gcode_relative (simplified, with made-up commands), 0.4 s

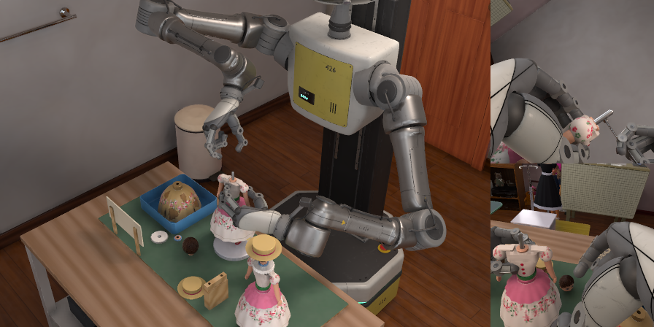R 535 29 239, 13 49 -86, 98 -16 6, 29, tips 14 19 122, 17 82 124, 7 47 80, -11 43 71. L 608 120 215, -32 -94 11, -95 31 -9, 24, tips 15 -28 134, 26 -68 135, 7 -70 135, -11 -47 60. Base. Camera 1463 1016 1239, -56 -56 -61, -70 71 -1

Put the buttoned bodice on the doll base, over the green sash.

T1 G91 G1 X11.5 Y-3.7 Z8.3 A5.4 B4.4 C-6.4 S29.2
T2 G91 G1 X-0.1 Y0.0 Z0.9 A0.0 B0.0 C0.0 S27.1
T2 M100 (thumb) 4.8 15.0 4.1
T2 M100 (index) 0.9 -4.0 1.0
T2 M100 (middle) 0.1 -10.1 4.0
